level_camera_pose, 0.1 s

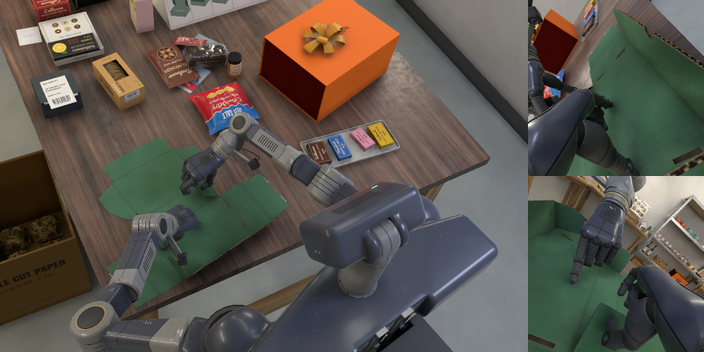R -52 1453 939, -24 95 -18, -77 -30 -57, 21, tips 17 21 106, 17 71 107, 6 43 74, -10 40 66, -22 39 60. L -79 1484 816, -15 98 16, -75 -1 -66, 72, tips 15 12 123, 15 -107 123, 6 -44 74, -10 -40 66, -22 -39 60. Base. Camera 1496, 8 82 57, 100 -10 0
R487863485476595482423470443021t500500500i500500500m500500500r500500500l500500500 L480871454485598516425499434072t500500500i500500500m500500500r500500500l500500500 B500500500

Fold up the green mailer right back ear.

R492861489480597485422476442017t500502500i500495500r500500501l500500501 L481875454486598515424500435057t504480505i504498499
